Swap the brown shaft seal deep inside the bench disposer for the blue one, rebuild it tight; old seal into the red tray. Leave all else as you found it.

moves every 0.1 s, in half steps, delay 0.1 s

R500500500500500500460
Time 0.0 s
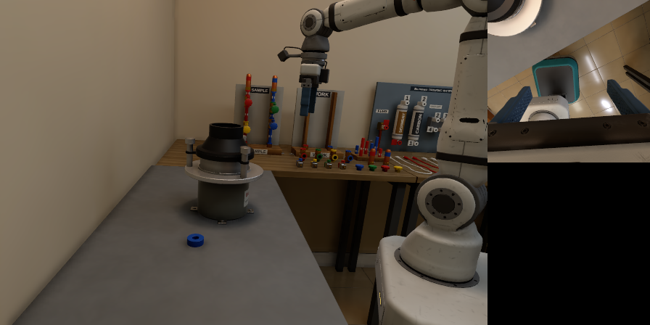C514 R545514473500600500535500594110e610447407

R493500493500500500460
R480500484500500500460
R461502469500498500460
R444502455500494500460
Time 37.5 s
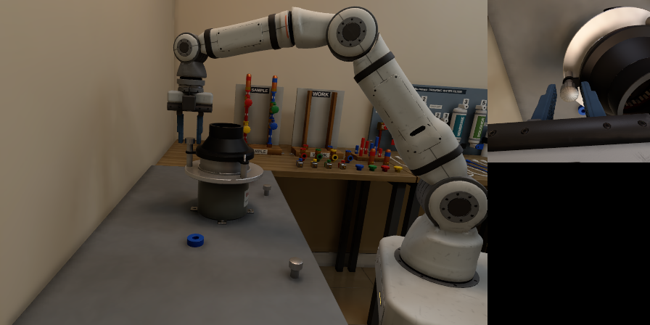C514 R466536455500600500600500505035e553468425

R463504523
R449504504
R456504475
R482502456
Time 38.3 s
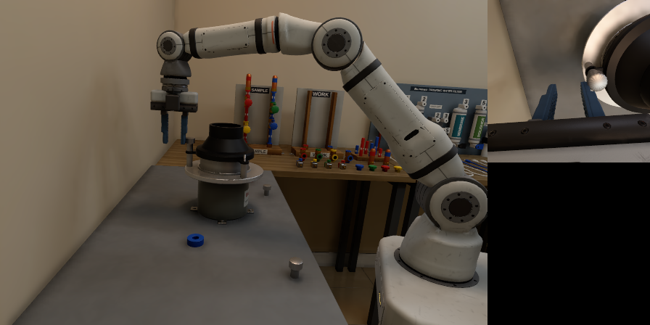C514 R458536448499600500600501506035e548471423

R546502524
R522502546
R499502555
R486502546
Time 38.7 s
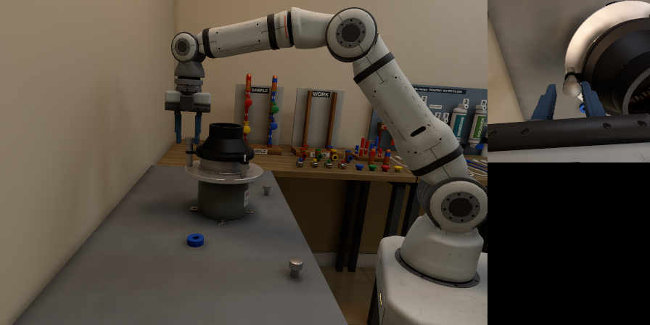C514 R465536454500600499600500505036e552468425

R468502526
R448502506
R456502475501500503500
R482500456
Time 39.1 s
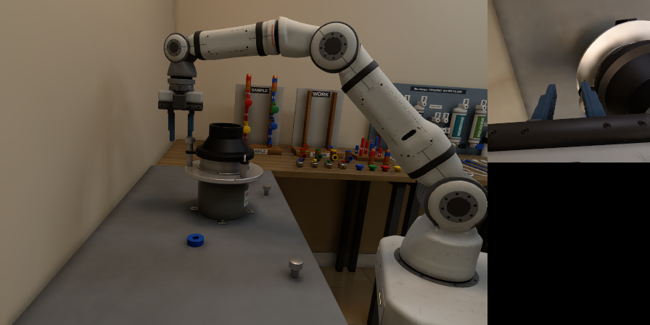C514 R458536459501600500600499505035e546474428

R501500445
R516502448
R536502472
R554502496
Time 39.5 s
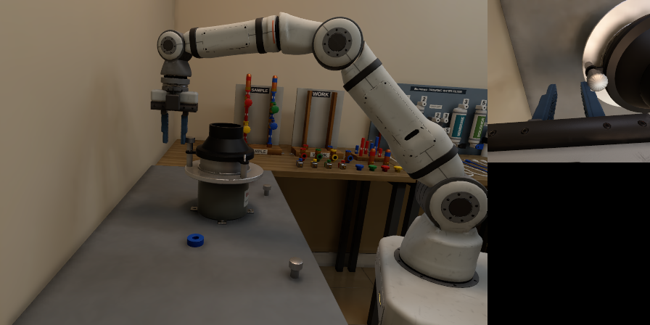C514 R457535449499600500600501506034e546473424

R545502523
R522500546
R501500556
R489500548
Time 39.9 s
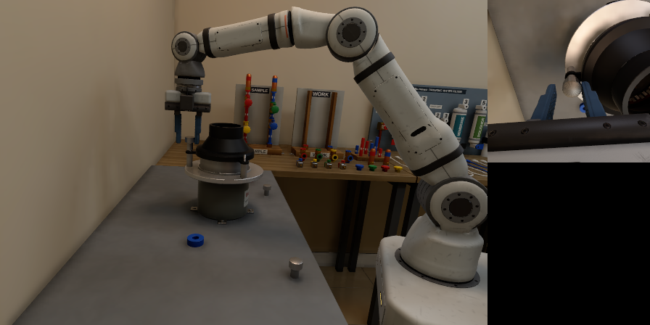C514 R465535454500600499600500505036e552468424

R482502534
R479502520
R502502501
R527498485
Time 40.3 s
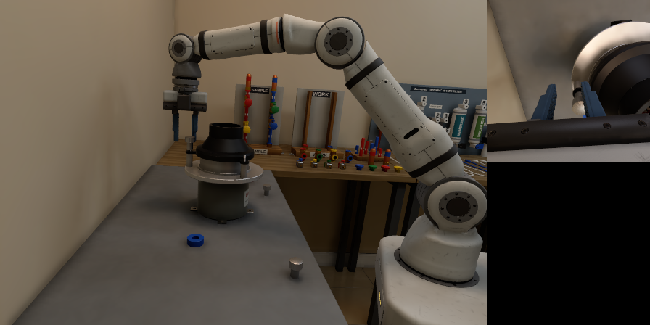C514 R461536460500600500600500505035e549472428

R528494473
R514498469
R503502478
hold
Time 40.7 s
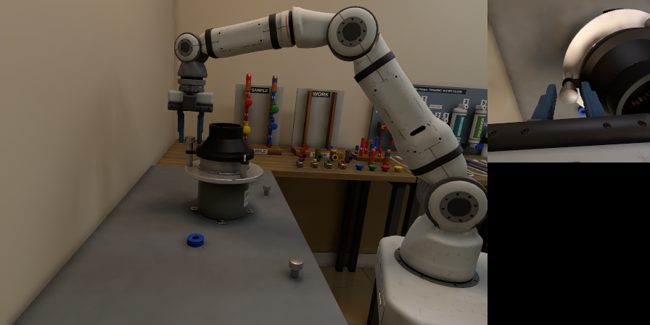C514 R466535454500600500600500505035e554467425

hold
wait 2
R502500501500500500465
hold
hold
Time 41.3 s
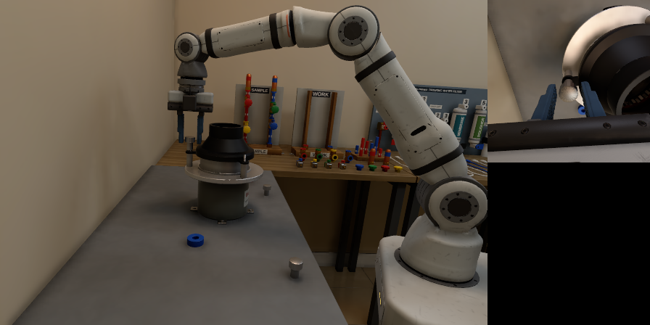C514 R466536454500600500600500505034e554467425

hold
hold
hold
R503498499500492500500
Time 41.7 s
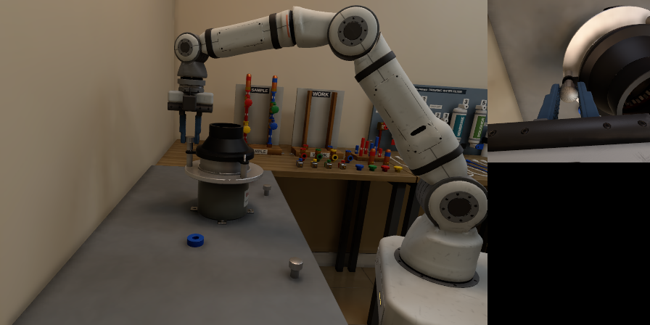C514 R466536454500600500600500505025e554467425

R501498498500454500500
R501498498500412500500
R501498498500392500500
R503498499500388500500
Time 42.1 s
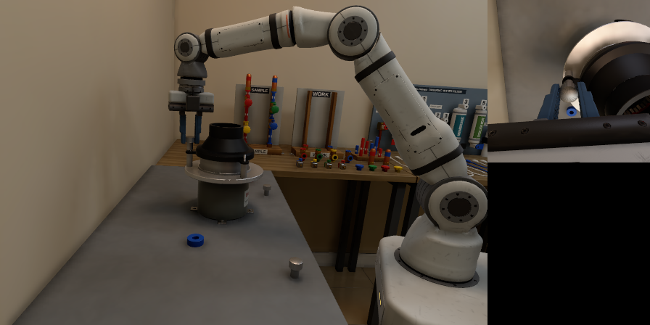C514 R466536454500600500593500537025e554467425

R503496499500388500500
R503496499500388500500
R503496499500386500500
R503496499500386500500
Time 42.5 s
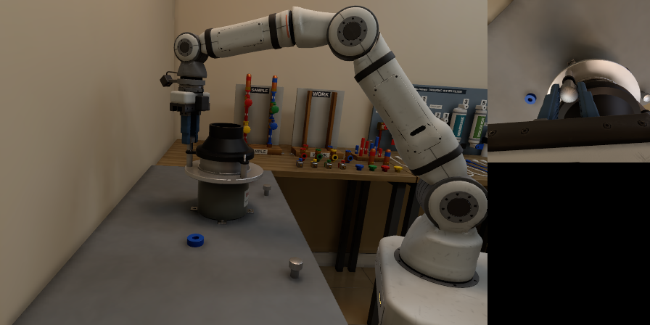C514 R466535454500600500526500597025e554467425

R503496499500388500500
R503496499500388500500
R503494499500388500500
R503494499500386500500
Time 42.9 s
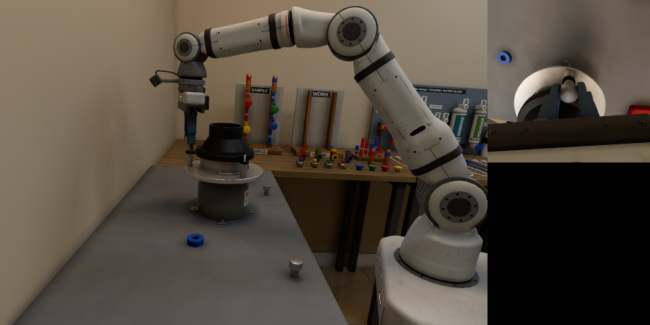C514 R466535454500600500446500584025e553468425

R502494501500386500500
R502494501500388500500
R500496500500388500500
R500498500500388500500
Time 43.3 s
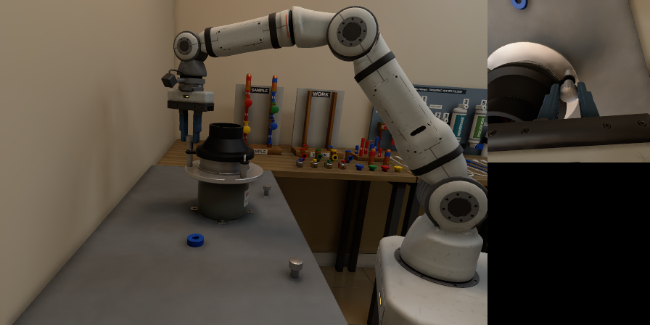C514 R466535454500600500404501527025e553468425

R501498498499388502500
R503498499499394502500
R502498501500432500500
hold
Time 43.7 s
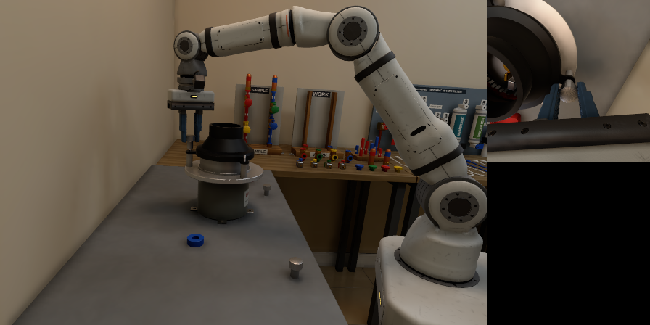C514 R466535454500600500418500443025e554467425

R500500500
hold
hold
hold
R500480500
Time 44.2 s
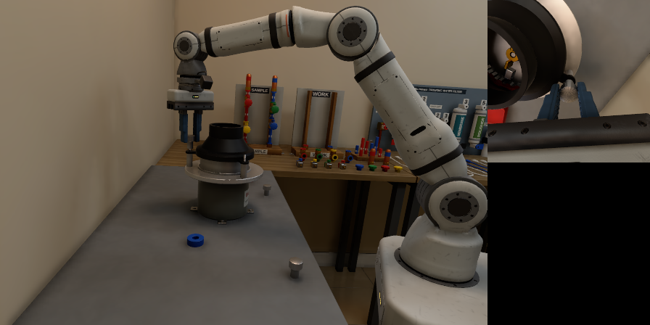C514 R466535454501600500420500440025e553468425

R502458501
R504434505
R511420512
R528430536500502500500
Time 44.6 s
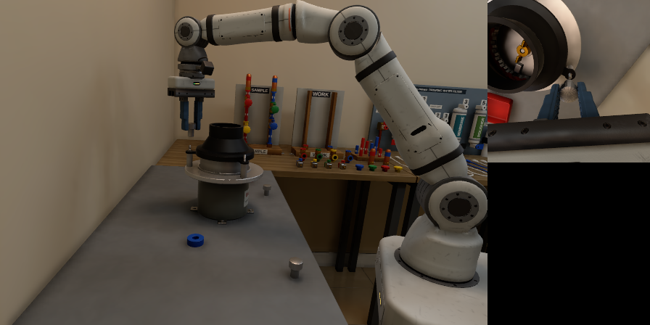C514 R467524455500600500420500440025e554467425

R549452560
R566490581500504500500
R573524591500506500500
R574552594500508500500
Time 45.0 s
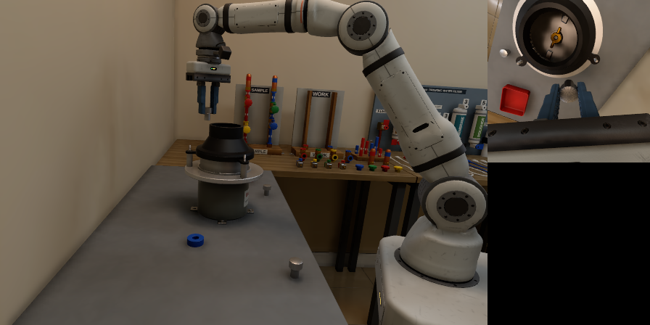C514 R480519471500600500419500442025e563463430

R570568589500508500500
R564580580502506501500
R560588572503506499500
R554596566501506498500
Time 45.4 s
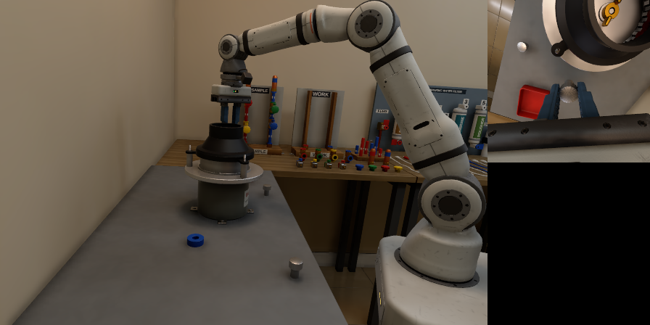C514 R492533487499600500416499446025e568462434

R547604559500506500500
R540612551500506500500
R534614542502506501500
R526608530503506499500
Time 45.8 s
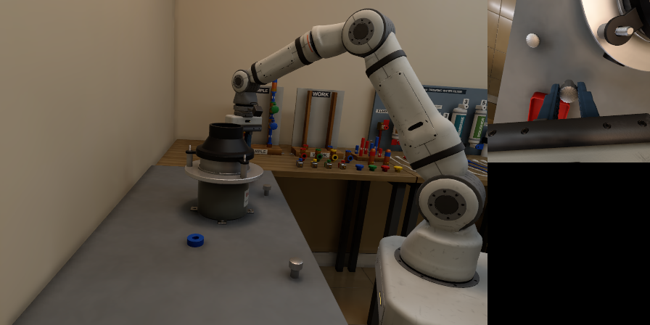C514 R502559500500600500413500450025e567465444

R516594518
R508568510500502500500
R504548505
R502532501
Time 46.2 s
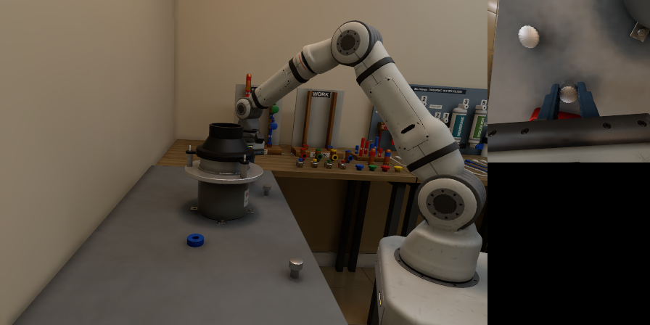C514 R505576503500600500412500452025e564470449

R501522498
R500512500
hold
hold
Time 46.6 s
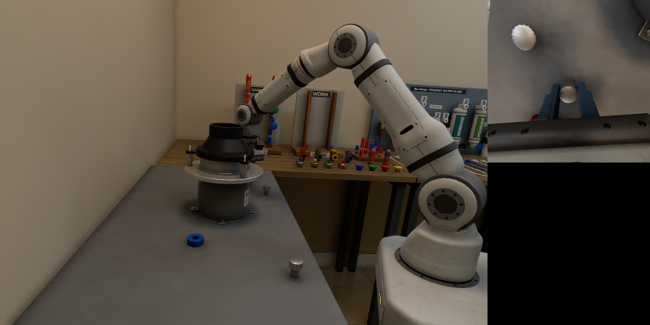C514 R505578503500600500412500452025e563471450

R500504500500500500540
R500502500500500500540
R500502500500500500540
R500500500500500500540
R501496498500500500540
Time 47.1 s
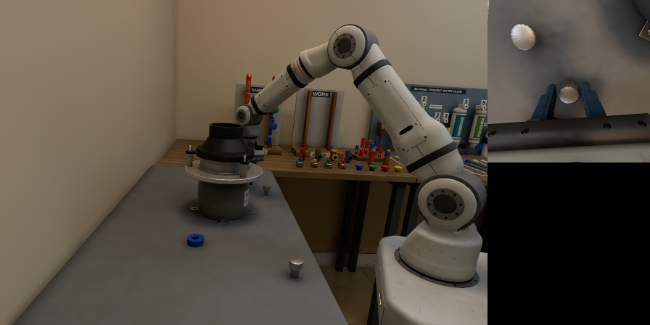C514 R505579503500600500412500452045e563471450

R500492500500500500540
R500478500500500500540
R500460500500504500540
R501434496500514500532
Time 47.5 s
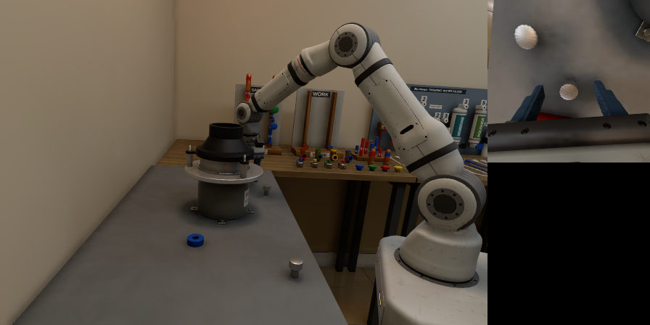C514 R505575503500600500412500452076e564470449

R497412491500526500500
R492392480500548500500
R490384469500570500500
R486382457500580500500
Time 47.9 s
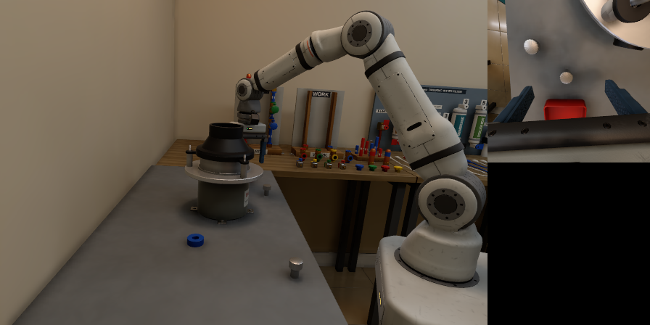C514 R504556500500600500403500478104e568465444

R482386444498582499500
R478394432498584499500
R475402423500584500500
R472410413500584500500
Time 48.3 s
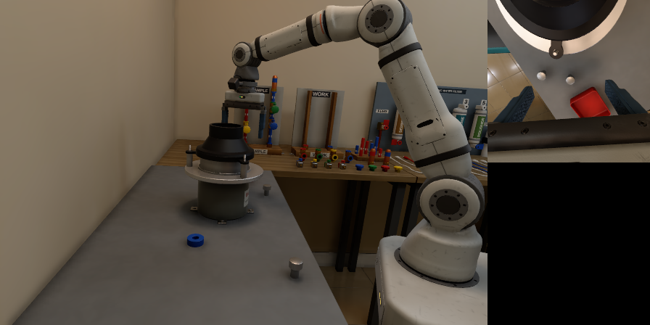C514 R500532487500600500407500538104e573459434

R469420407498584499500
R467436400497580501500
R466452397499570502500
R473480412500548500500
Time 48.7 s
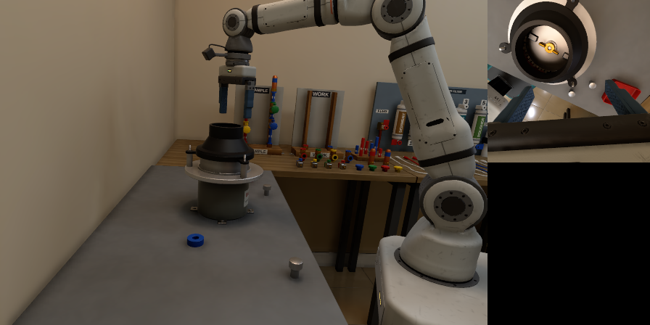C514 R493516467500600500445500583104e576455425

R480510438498526499500
R488544468
R497562491
R501556498
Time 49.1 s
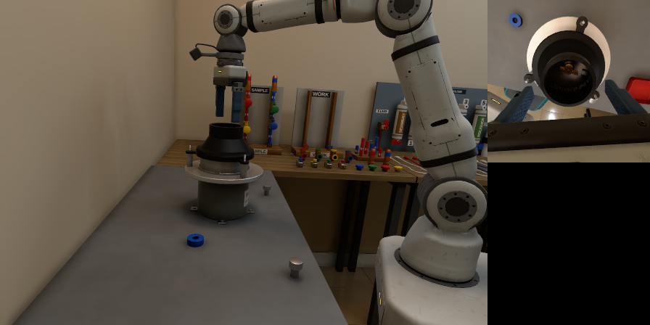C514 R489520455500600500460500592104e575455420

R502538501500502500500
R500518500
R500506500
hold
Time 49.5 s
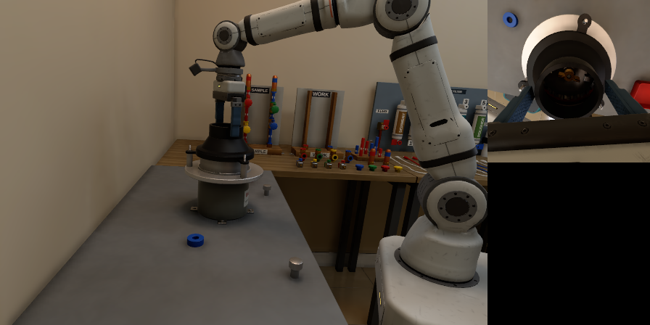C514 R489528455500600500461500592104e574455421

hold
R500498500500500500460
R500500500500500500460
R500500500500498500460
R500500500500498500460
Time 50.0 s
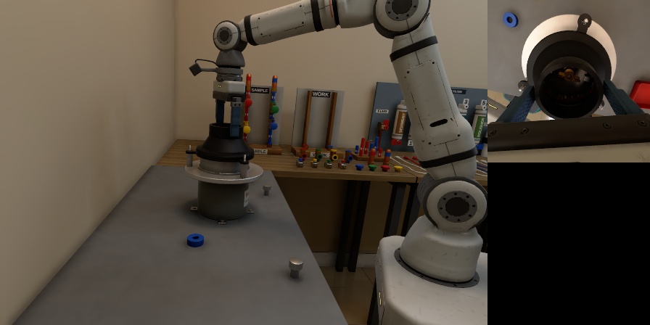C514 R489528455500600500461500592094e574455421

R500498500500500500490
R500498500500500500490
R500496500500500500490
R500480500
R500460500
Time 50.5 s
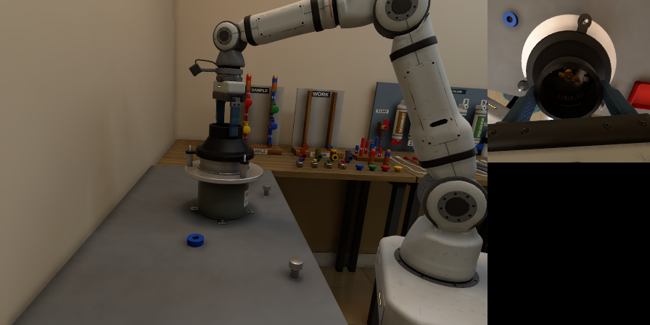C514 R489527455500600500460500592088e574455421

R500440500
R497432491
R481446463
R465470430
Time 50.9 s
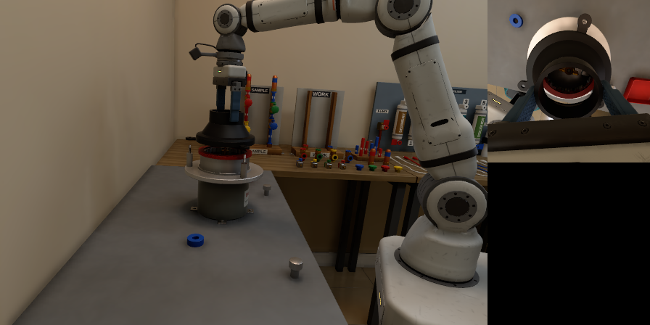C514 R489517454500600500460500592088e575455420

R451494401
R446510388
R442524383499500502500
R442534383
